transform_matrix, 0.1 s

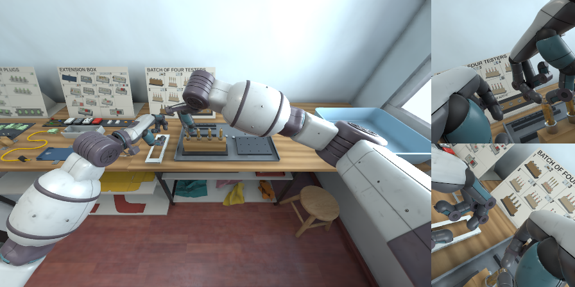R 723 123 142, 1 1 -100, 87 49 1, 0, tips 25 43 133, 28 70 135, 9 56 80. L 702 218 135, 45 -39 -80, -85 7 -52, 10, tips 24 -36 133, 26 -80 135, 9 -54 92. Base. Head 0 45. Camera 230 0 546, 71 0 -71, 0 -100 0
right matrix: -0.489 0.872 0.008 0.723 0.872 0.489 0.010 0.123 0.005 0.011 -1.000 0.142; gripper: 0.000; thumb: 0.025 0.043 0.133; index: 0.028 0.070 0.135; middle: 0.009 0.056 0.080
left matrix: -0.260 -0.854 0.451 0.702 -0.916 0.071 -0.395 0.218 0.305 -0.515 -0.801 0.135; gripper: 0.010; thumb: 0.024 -0.036 0.133; index: 0.026 -0.080 0.135; middle: 0.009 -0.054 0.092
base: 0.000 0.000 0.000
head: 0.000 0.786

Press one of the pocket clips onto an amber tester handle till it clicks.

right matrix: -0.490 0.872 0.004 0.723 0.872 0.490 0.006 0.123 0.003 0.007 -1.000 0.132; thumb: 0.026 0.051 0.130; index: 0.029 0.062 0.132; middle: 0.009 0.056 0.079
left matrix: -0.260 -0.854 0.450 0.703 -0.916 0.070 -0.395 0.218 0.306 -0.515 -0.801 0.134; middle: 0.008 -0.054 0.092
